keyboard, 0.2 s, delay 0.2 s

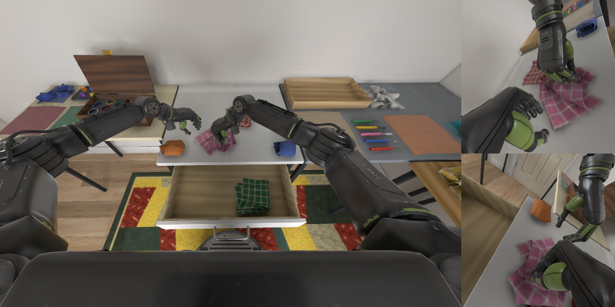R -39 548 448, 9 100 -2, -98 9 18, 0, tips 15 42 126, 19 50 126, 4 49 127, -13 47 121, -28 49 109. L -170 517 490, 8 99 7, -76 11 -64, 30, tips 15 -24 124, 21 -69 125, 4 -70 125, -13 -70 122, -28 -72 109. Base. Head 0 55. Camera 1363, 0 82 57, 100 0 0

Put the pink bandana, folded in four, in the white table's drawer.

R> d4 r11 w1 j1
